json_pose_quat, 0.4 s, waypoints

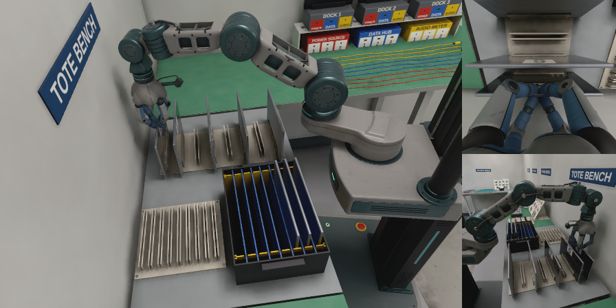R 729 -59 156, 0 0 -100, 53 85 0, 11, tips 0 -16 157, 16 0 157, 0 14 157, -14 0 157. Base. Camera 347 710 795, 13 -70 -70, -99 -12 -7
{"arm": {"position": [0.729, -0.059, 0.156], "rotation": [0.000, -0.274, -0.962, -0.001], "gripper": 0.011, "thumb": [0.000, -0.016, 0.157], "index": [0.016, 0.000, 0.157], "middle": [0.000, 0.014, 0.157], "ring": [-0.014, 0.000, 0.157]}, "base": [0.000, 0.000, 0.000]}

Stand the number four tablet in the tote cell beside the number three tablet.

{"arm": {"position": [0.729, -0.058, 0.166], "rotation": [0.000, -0.275, -0.962, -0.001], "gripper": 0.000, "thumb": [0.000, 0.008, 0.141], "index": [-0.019, 0.000, 0.131], "middle": [0.000, -0.021, 0.130], "ring": [0.021, 0.000, 0.131]}}
